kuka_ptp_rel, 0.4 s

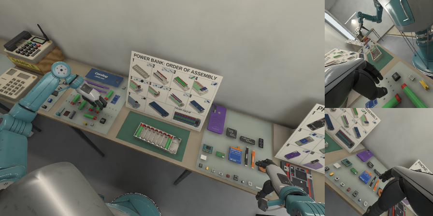R joints 8 59 36 130 67 -99 19, 400 -430 1007, 0 0 -100, 100 0 0, 96, tips 15 -12 123, 21 106 124, 4 106 125. L joints 64 54 -38 83 105 -93 -68, 498 309 938, 0 -6 -100, 2 100 -6, 22, tips 15 -28 125, 21 -65 125, 4 -65 125. Torso joints 253. Base. Camera 202 -95 1620, 50 13 -86, 33 -94 5

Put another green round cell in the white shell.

R: PTP_REL {A1 0.00, A2 -0.01, A3 0.08, A4 0.00, A5 0.04, A6 -0.04, A7 -0.03}
L: PTP_REL {A1 2.43, A2 1.36, A3 0.26, A4 -14.92, A5 -3.08, A6 -6.16, A7 -13.72}
L: GRIP(21.6)
